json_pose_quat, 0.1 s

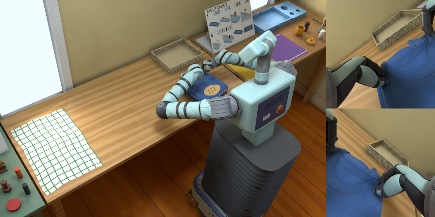R 504 -77 63, -2 17 -98, 100 0 -2, 5, tips 13 29 105, 18 46 106, 3 46 105. L 488 80 62, -4 -18 -98, -99 -14 7, 4, tips 13 -31 105, 18 -48 106, 3 -46 106. Base. Camera -607 1173 1491, 52 -44 -73, -60 -80 6
{"right": {"position": [0.504, -0.077, 0.063], "rotation": [0.069, -0.704, -0.705, -0.054], "gripper": 0.005, "thumb": [0.013, 0.029, 0.105], "index": [0.018, 0.046, 0.106], "middle": [0.003, 0.046, 0.105]}, "left": {"position": [0.488, 0.080, 0.062], "rotation": [0.082, 0.754, -0.650, 0.042], "gripper": 0.004, "thumb": [0.013, -0.031, 0.105], "index": [0.018, -0.048, 0.106], "middle": [0.003, -0.046, 0.106]}, "base": [0.000, 0.000, 0.000]}

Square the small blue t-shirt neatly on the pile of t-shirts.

{"right": {"position": [0.502, -0.077, 0.064], "gripper": 0.001, "thumb": [0.013, 0.033, 0.105], "index": [0.018, 0.039, 0.105], "middle": [0.003, 0.041, 0.105]}, "left": {"position": [0.485, 0.080, 0.062], "rotation": [0.082, 0.754, -0.651, 0.042], "gripper": 0.000, "thumb": [0.013, -0.037, 0.104], "index": [0.018, -0.042, 0.105], "middle": [0.003, -0.039, 0.105]}}
